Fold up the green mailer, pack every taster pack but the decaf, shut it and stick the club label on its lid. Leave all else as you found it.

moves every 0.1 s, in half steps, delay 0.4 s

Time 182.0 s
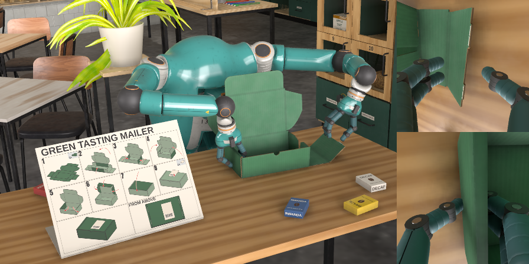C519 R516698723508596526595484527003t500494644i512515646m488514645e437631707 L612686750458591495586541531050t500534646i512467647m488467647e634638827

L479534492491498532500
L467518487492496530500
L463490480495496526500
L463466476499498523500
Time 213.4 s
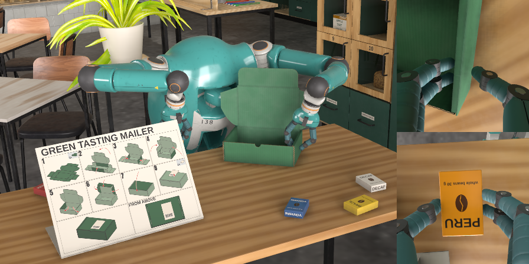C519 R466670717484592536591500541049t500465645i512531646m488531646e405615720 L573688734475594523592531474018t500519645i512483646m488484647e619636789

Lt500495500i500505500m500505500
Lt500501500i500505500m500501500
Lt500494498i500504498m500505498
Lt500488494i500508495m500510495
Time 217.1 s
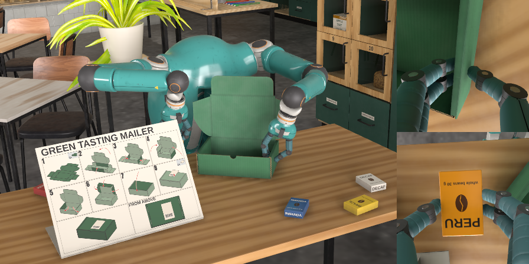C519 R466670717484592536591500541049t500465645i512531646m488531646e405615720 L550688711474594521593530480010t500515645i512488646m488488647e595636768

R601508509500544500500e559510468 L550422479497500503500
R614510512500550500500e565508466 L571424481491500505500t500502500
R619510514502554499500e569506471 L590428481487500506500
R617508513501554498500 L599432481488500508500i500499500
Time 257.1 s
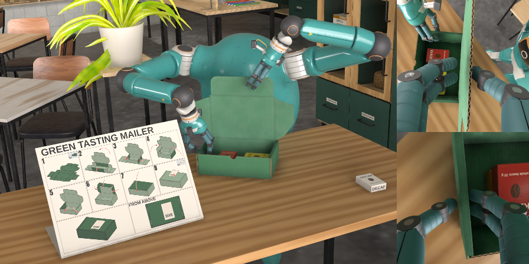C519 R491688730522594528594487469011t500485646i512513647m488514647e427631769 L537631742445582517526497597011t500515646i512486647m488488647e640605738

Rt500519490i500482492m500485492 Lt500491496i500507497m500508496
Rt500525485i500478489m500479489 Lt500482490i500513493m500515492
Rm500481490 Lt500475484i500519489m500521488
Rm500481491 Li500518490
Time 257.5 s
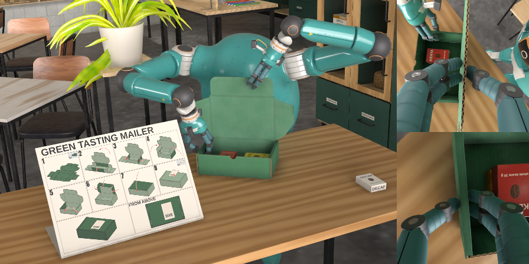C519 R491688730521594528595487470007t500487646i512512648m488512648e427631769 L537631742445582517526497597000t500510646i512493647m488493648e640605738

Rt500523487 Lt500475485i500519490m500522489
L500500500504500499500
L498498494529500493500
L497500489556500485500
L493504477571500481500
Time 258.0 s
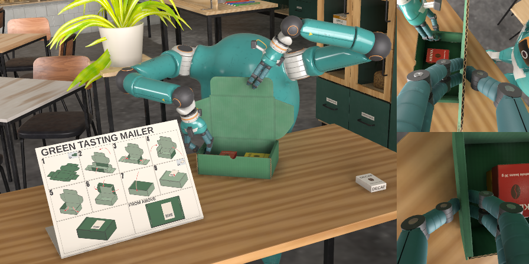C519 R491688730521594528595487470003t500490644i512510647m488510646e427631769 L537631742445582517526497597000t500508645i512494646m488494647e640605738

L492508467576500481500
L491512463570500483500i500516492m500523488
L491516463564500483500
L493520469556500485500i500513493m500524487e457534467
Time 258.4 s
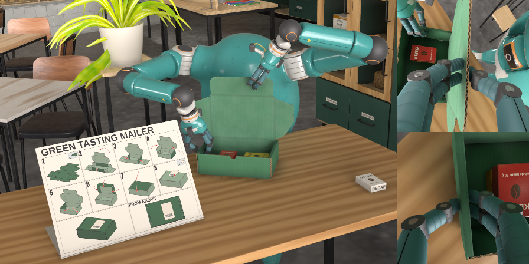C519 R490688730521594528595487470003t500490644i512510647m488510646e427631769 L536631740453576544524463590000t500509646i512496646m488493647e634608731

L493524471550500487500
L495528476542498487500
L496532480538498488500e473550481
L497534482534500490500e476568484
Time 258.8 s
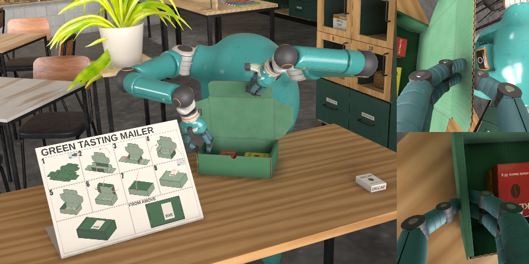C519 R491688730521594528595487470003t500490644i512510647m488510646e427631769 L534634733461553575517424562000t500510646i512497645m488493647e623617722

L497536484533500490500e478580488
L500534487528500489500t500473483m500521489e481576493
L502530491524500491500e485566498
L503526495519500494500e489548499
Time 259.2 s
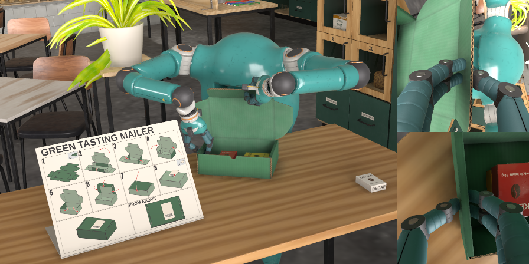C519 R491688730522594528595487470003t500490644i512510647m488510646e427631769 L533639728464532588511408538000t500510646i512497645m488495646e617627717

L502520499511500497500t500474484i500516492e496530501
hold
R500500500
hold
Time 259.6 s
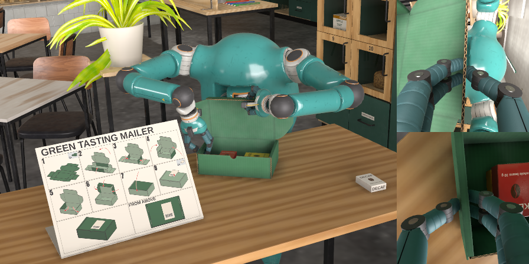C519 R491688730522594528595487470003t500490644i512510647m488510646e427631769 L532644726465516592506402519000t500509645i512495646m488496646e613641716

Rm500480490
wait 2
R500498500t500512495i500489496m500489496 L503498503492502500500t500486493i500509496m500510495
Rt500501500i500499500m500499500 L504488507482502503500t500500501i500501500m500501500
R500496500t500499500i500501500m500501500 L505476509471500507500t500501500i500499500m500499500
R500492500t500498500i500503500m500503500 L506464507463500509500t500502500i500497500m500497500
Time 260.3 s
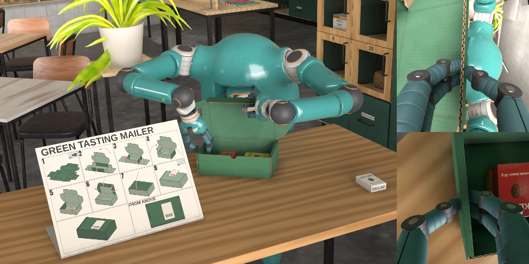C519 R491688730522594528595487470003t500490644i512510647m488510646e427631769 L532644726465513593505401516000t500509645i512494646m488496646e613642717

R500466500t500497499i500503499m500503499e497476503 L515452493461500510500t500502499i500495500m500496500
R498438501498504499500t500492499i500508499m500508499e493458506 L526444482463500509500t500506499i500491500m500490499
R483422499495516497500t500486500i500513499m500513499 L544444472459502510500t500517499i500483500m500481499
R469422501491532497500i500511500m500511500 L560452469455504509500t500517499i500485500m500483500
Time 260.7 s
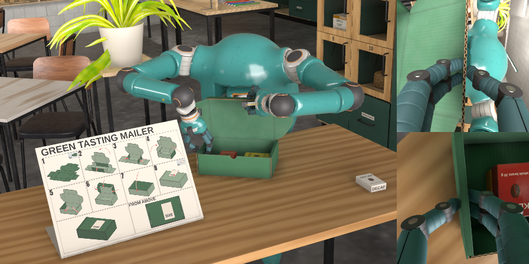C519 R490688730521594528595487470007t500488645i512512647m488512647e427631769 L533641727465525590508405530001t500512646i512494646m488494647e615637717

R460428506491550497500 L580474476448506507500t500509499i500489500
R459436510495560497500 L597496488439508506500t500501500m500496500
R469442516503566497500 L596514500434510503500
R480448523510568499500e468462547 L582524515435510501500
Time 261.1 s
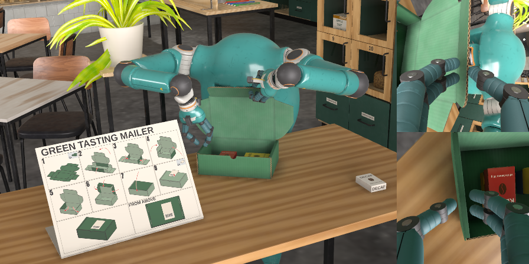C519 R488674730525594523592485463027t500478645i512521646m488521646e422622773 L540630723463548579515419556023t500523646i512482646m488481646e620626719

R484452524515568500500e473464544 L559538537439508499500
R484452524516568499500e481464539 L541548554443506498500
R485452525516568499500 L529552562447504497500
R485452525515568500500 L520548559455504497500
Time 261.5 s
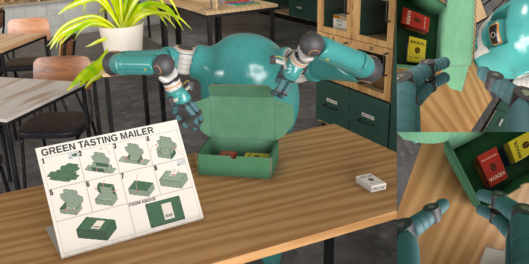C519 R481661732533594508566483427036t500473645i512525646m488526646e412615785 L560631720464577553522452585035t500527645i512475646m488474646e637617732

R487452527515568500500 L511530536474502497500
R491456532515566500500 L504510513
R509470550513552500500
R529486569508534500500e491472540
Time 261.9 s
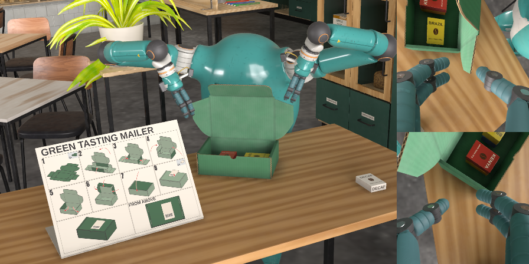C519 R478651738535594501521493403036t500473645i512525646m488526646e408607794 L569641730467593518525491596035t500527645i512474646m488474646e652600759

R538498576504518501500 L500500500
R537506566
R522506537
R508502512
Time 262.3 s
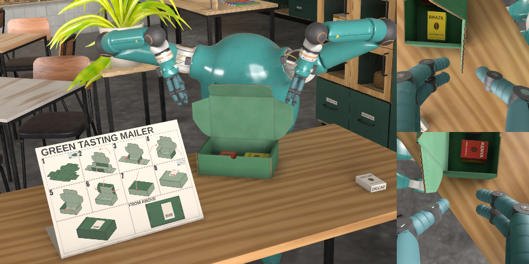C519 R478643747534594494479501402036t500473645i512526646m488526646e406601803 L569644733468594511526497597035t500527645i512474646m488474646e653598763

hold
hold
R507522496t500503500i500496500m500496500 L493518504t500496500i500504500m500504500
R514544492502498499500t500504500i500495500 L485538507502500499500t500495500
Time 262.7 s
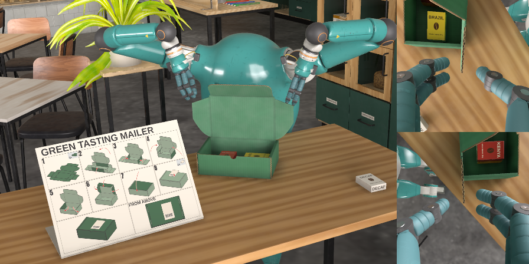C519 R484643758533594493474502404036t500473645i512526646m488526646e405600805 L569644733468594511526497597035t500527645i512474646m488474646e653598763

R516552491504498499500m500496500 L481546506i500504500m500504500
R516548491t500504500i500495500m500496500 L481540506t500495500i500504500m500504500
R509528495t500504500i500495500m500496500 L489524505t500495500i500504500m500504500
Rt500504500i500495500m500496500 Li500504500m500504500
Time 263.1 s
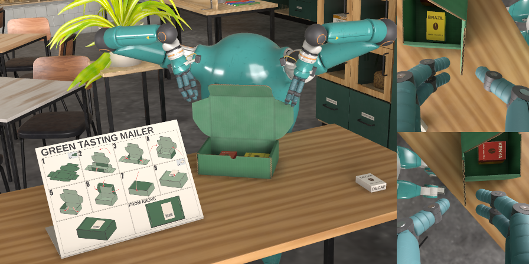C519 R486648757533594494474503403031t500475645i512523647m488523646e406601803 L568648734468594512526497597030t500524645i512477646m488477646e653599762

R501500502t500504500i500495500m500496500 Lt500496500i500504500m500504500
Rt500504500i500495500m500496500 L500500500502500499500t500496500i500504500m500504500
Rt500504500i500495500m500496500 Lt500496500i500504500m500504500
R499500498t500504500i500495500m500496500 Lt500496500i500504500m500504500
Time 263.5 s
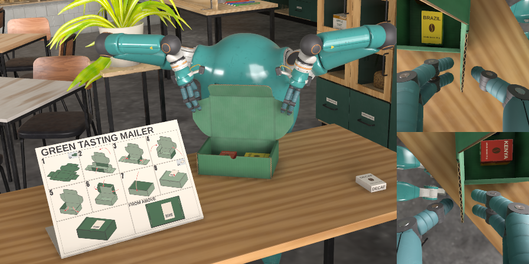C519 R488654756534594495475504403022t500480645i512517647m488519646e406604800 L565653735468594512526496597020t500518645i512481646m488481646e652600759

Rt500504500i500495500m500496500 Lt500496500i500504500m500504500
Rt500504500i500495500m500496500 Lt500496500i500504500m500504500
Rt500504500i500495500m500496500 Lt500496500i500505500m500504500
Rt500504500i500495500m500496500 Lt500496500i500505500m500504500
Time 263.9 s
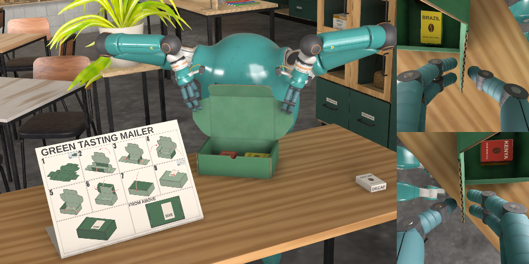C519 R488654756534594495475504403012t500484645i512512647m488515646e406604800 L565653735468594513526495597011t500514645i512486646m488486646e652601758

Rt500504501m500496501 Lt500496500i500505500m500504500
Rt500499500i500500499m500496500 Lt500501500i500505500m500505500
Ri500500499m500495500 Lt500497499i500503499m500502499
Rt500508496i500492497m500494497 Lt500487494i500509496m500508496
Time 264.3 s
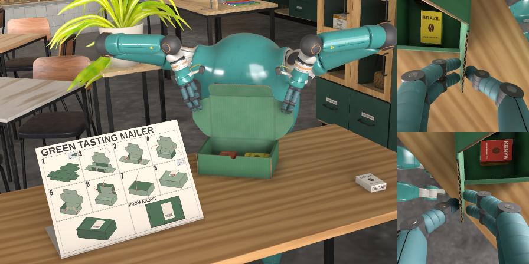C519 R488654756534594495475504403003t500489645i512507647m488510646e406604800 L565653735468594513526495597002t500510645i512491647m488490646e652601758

Rt500518492i500485494m500489494 Lt500478488i500514492m500513493
Rt500524487i500481491m500485491 Lt500477486i500516491m500516492
Rt500522488 Lt500478487i500517491
Lm500516492
Lt500479488
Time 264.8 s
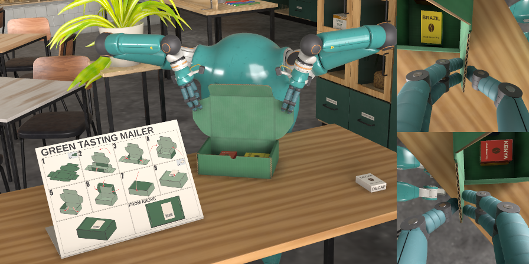C519 R488654756534594495475504403000t500489645i512506646m488506646e406604800 L565653735468594513526495597000t500508645i512493647m488492646e652601758

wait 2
R498500494494482502500 L498500494494518502500
R498500488489462505500e505500488 L497500489489536503500
R499500484483450505500 L493502483481548506500
R500500479478446504500 L490502480478556509500
R501502477476442503500i500480490m500487494 L485502479478560509500
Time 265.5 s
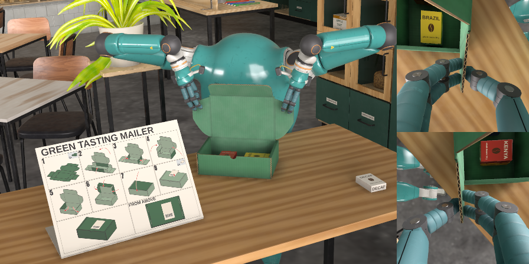C519 R488654756534594495479502402000t500491645i512505646m488505646e406604800 L565653734469594513530497595000t500507645i512493646m488493646e652601757

R504502472477440501500 L481502479480558510500
R508504470480442496500 L479504479486558515500
R512504471481442491500e503524482 L475506480489560518500
R515506473483440491500e506524479 L473506481491560519500e483528463
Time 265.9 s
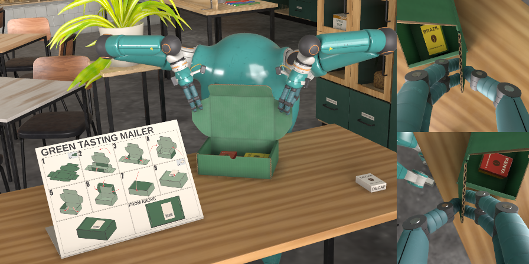C519 R488654752533594494518488402000t500491645i512506647m488504645e407606797 L563653731469594511564513575000t500507645i512492646m488494646e651605752

R517508472484438490500e508528472 L472508483493560519500
R519510471485438486500e514532469 L470508484496560520500
R519510473488440483500t500520490i500479489m500486492 L469510486500558521500
R518512478492446480500 L471510488504554522500
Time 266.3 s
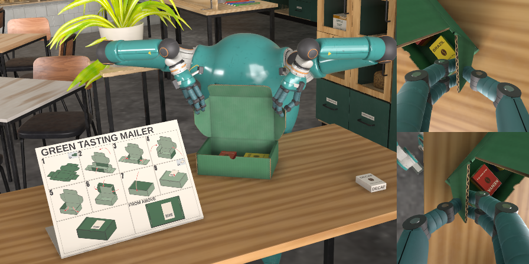C519 R490655746540592497556473422000t500492644i512506647m488505646e408611792 L559654726464592517588527540000t500506644i512492646m488493646e648611745

R517512480496452478500 L474510491507548523500t500481490i500519491m500518491
R514512483500462479500 L477512492510536520500
R511514482505472482500t500518491i500478488m500483491 L480512489512526513500
R504518480511486488500 L487516485518514505500
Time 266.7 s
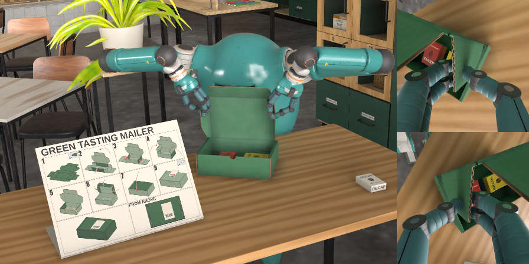C519 R494656740550586509579459454000t500492644i512506647m488507647e411619785 L553655724462586533591541501000t500506644i512492646m488492647e642620735

R498520480519496492500 L490518480520504498500m500520489
R496524478521500494500 L491522478522500496500
R495526476523500493500 L491524478524498495500
R495530476525502493500 L491528476525498494500
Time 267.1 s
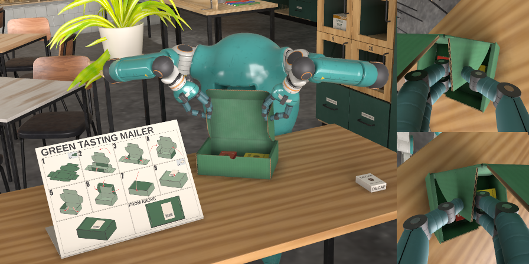C519 R496658737557578524581450470000t500493644i512507647m488507647e416626779 L549657722462579549586550487000t500505644i512492646m488491647e635629728

R495534476525502493500 L491532476527498494500
R496538478525500494500t500516492i500477487m500482490 L491536478527498494500
R497540478527500494500 L492540480527498494500t500483492i500520490m500521489
R498542480525502493500e536528474 L492542481525498493500
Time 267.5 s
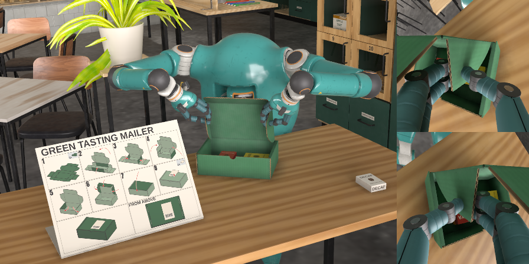C519 R494662732561570537578452461000t500493643i512507647m488508647e421631774 L548661717465570562587548495000t500505643i512492647m488491647e628635723

R497542482521502494500e532524480 L493540483521498494500
R500528492513502496500 L495526491513498496500
L498512499
R502504501
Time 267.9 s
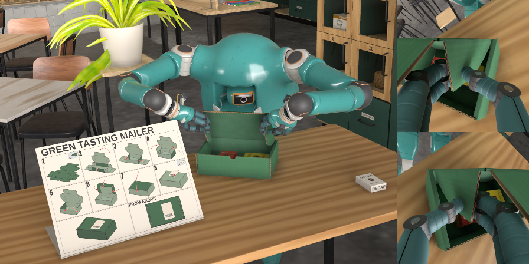C519 R493669727565558549576456452000t500493643i512507647m488508647e429637768 L547668712468558575590544504000t500505643i512491647m488491647e620642719

L499504502498498501500t500484492i500521489m500522488
hold
hold
Rt500515493i500476486m500481489 L500502500t500488494i500516492m500517491
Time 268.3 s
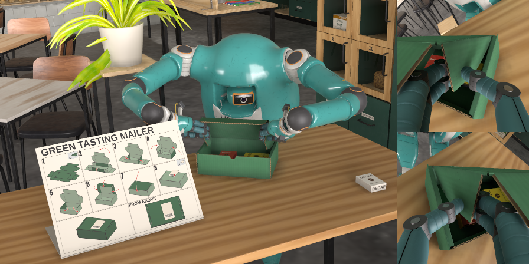C519 R493671726566553553575457449000t500493643i512507647m488508647e431639766 L546671711469554578590542507000t500505644i512491647m488491648e617645719

L504502499t500496498i500506498m500506497
L506502500t500501500i500499500m500499500
L506502498t500502500i500498500m500498500
L505502494t500503500i500498499m500497500
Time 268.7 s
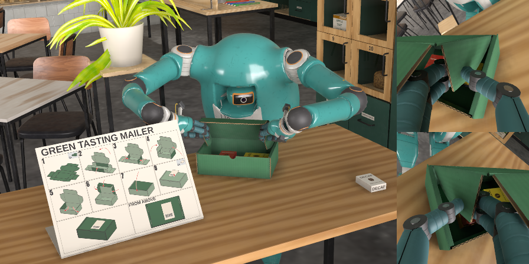C519 R493672726566553553575457449000t500493643i512507647m488508647e431639766 L546671711469554578590542507000t500505644i512491647m488491648e617645719

L502500485498498499500t500504500i500497499m500496499
L495496462491494490500t500515501i500489499m500489499
L493490442481492485500t500526501i500481500m500482500
Rt500514494m500480489 L515480433470492490500t500529501i500476500m500476500e494458493
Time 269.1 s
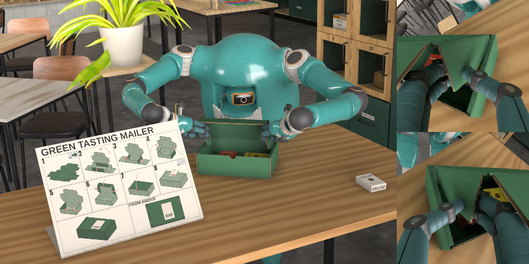C519 R493672726566553553575457449000t500493643i512507647m488508647e431639766 L547671710468554578590542507002t500508644i512488647m488489648e618645719

L544468439461492497500t500528501i500474500m500473500e526448505
L554440463455480497500t500521500i500478499m500477499
L539416492453464489500i500486500
L519400515455450482500
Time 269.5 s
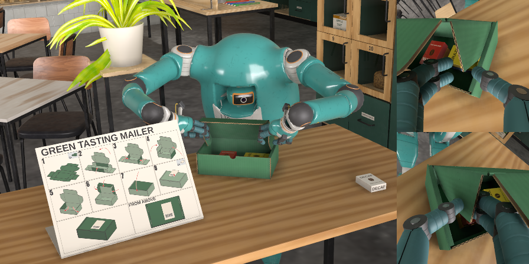C519 R493672726566553553575457449000t500493643i512507647m488507647e431639766 L548669699469566569593537507042t500531645i512471647m488472647e614640716

L498406528464442477500i500497500
L473424535478436475500
L453446539492432473500
L439458541500430473500
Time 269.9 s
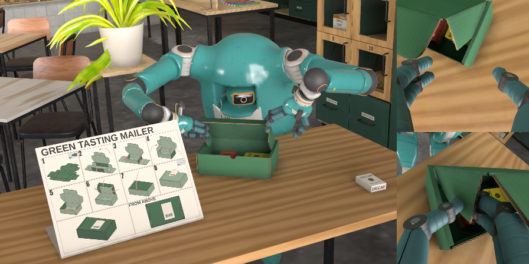C519 R493672726566553552575457449000t500493644i512507647m488507647e431639766 L556653695463586535593533517083t500551645i512451647m488451647e630625724

Ri500475485m500480488 L433468541503430474500e438466468
L432482545500430479500
L433496549492432486500
L440522551475440495500
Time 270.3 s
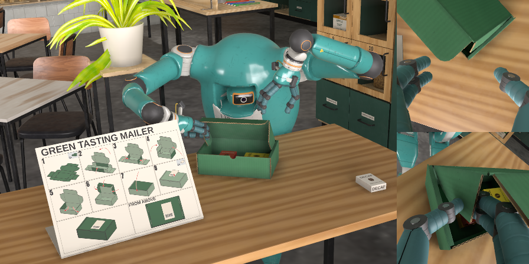C519 R493672726566553553575457449000t500493644i512507647m488507647e431639766 L548640702470595508579520557085t500552645i512449647m488450646e628616724

Rt500513495 L449544551461450501500
L456560547456460507500
L461564537457468511500
L474558516473482508500
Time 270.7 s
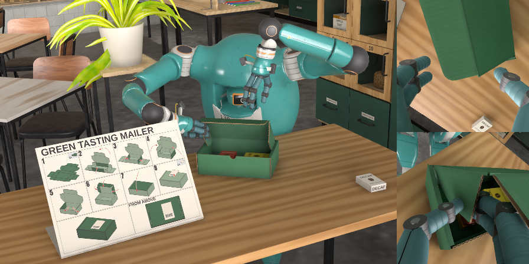C519 R493672726566553553575457449000t500493644i512507647m488507647e431639766 L534639712481597488546519587085t500552645i512449647m488450646e615610719

L484544496489492503500
L495526489
hold
hold
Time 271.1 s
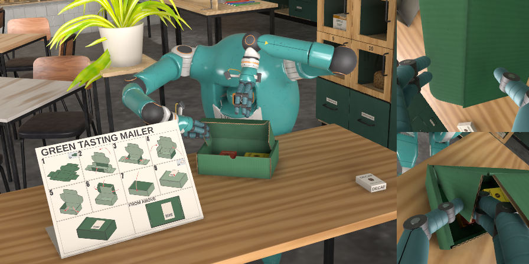C519 R493672726566553552575457449000t500493644i512507647m488507647e431639766 L525652719481589458524546586085t500552645i512449647m488450646e605611715

hold
R498504501t500507498i500486494m500489495
R496504501t500499500i500499500m500501500
R494504502t500498500i500501500m500502500
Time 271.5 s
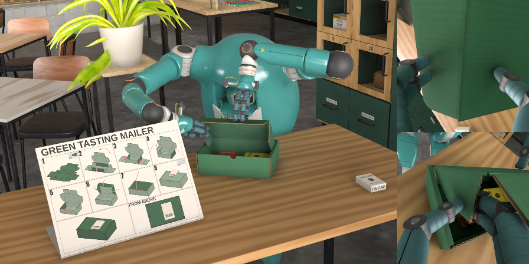C519 R493672726566553552575457449000t500493644i512507647m488507647e431639766 L525655718482588456523547585085t500552645i512449647m488450646e604613715

R494502502t500497500i500502499m500503500
R495502497t500496500i500502499m500503499
R492500488499502504500t500491501i500508499m500509500
R485496465496506514500t500486501i500513499m500511500
R475488445490508524500t500485501i500510500m500509500
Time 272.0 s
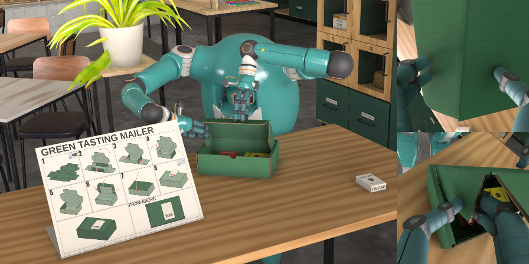C519 R492672726566554552575457449001t500491644i512510648m488509647e431640767 L525655718482588456523547585085t500552645i512449647m488450646e604613715

R451480450478508523500t500494501
R429476473468504518500t500501500i500501500
R421480515467502516500t500503500e420462553
R431492554471498515500e401470580
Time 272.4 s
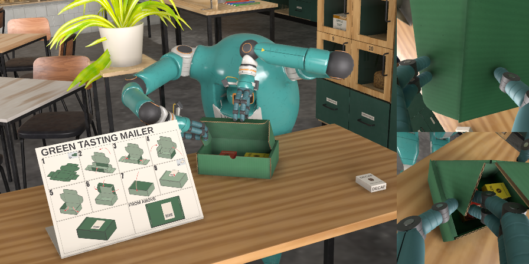C519 R489671721564559549576461448021t500480645i512518646m488518647e435636764 L525655718482588456523547585085t500552645i512449647m488450646e604613715

R453504587479496513500e401484595
R483514610488498508500e414494595
R512524624495498504500e431500590
R534528628502498499500e450502576
